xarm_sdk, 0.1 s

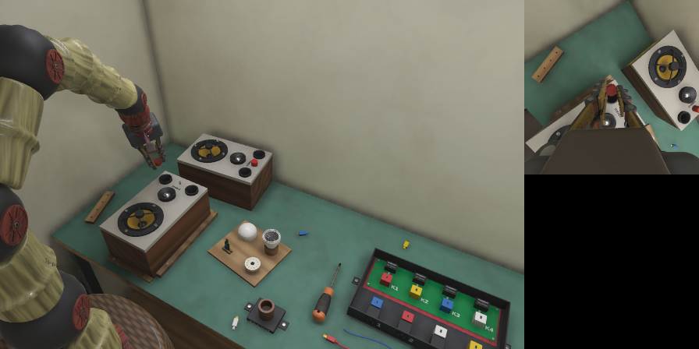R 540 348 207, 28 19 -94, 88 -44 17, 20. Base. Camera -30 -477 954, 61 45 -65, 59 -81 0
arm.set_servo_cartesian([540.1, 348.1, 206.7, 169.5, -17.0, 66.7])
arm.set_gripper_position(126)
base.move(0.0, 0.0, 0.0)

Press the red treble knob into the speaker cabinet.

arm.set_servo_cartesian([550.7, 302.4, 201.8, 168.8, -9.9, 77.9])
arm.set_gripper_position(58)
base.move(0.0, -0.1, 0.0)
